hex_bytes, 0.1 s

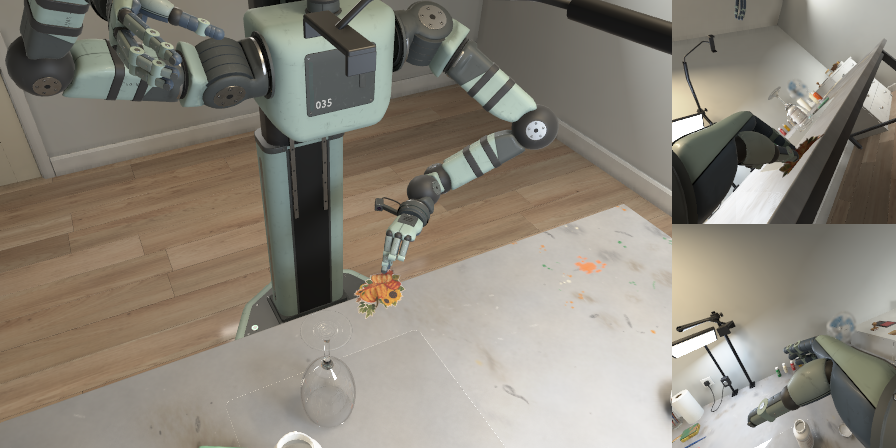R -147 233 571, 89 35 -28, -27 -8 -96, 81, tips 13 -10 103, 18 89 104, 3 90 105, -11 90 102. L 91 773 807, -31 71 -63, 23 70 68, 0, tips 11 -35 106, 14 -45 106, 5 -37 59, -8 -34 52. Camera 804, 0 63 77, 100 1 0

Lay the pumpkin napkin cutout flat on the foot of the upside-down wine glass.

8008008008008008000008008008008008008008008008008008008008167777947A580E7CBFFF800800800800800800800800800800800800
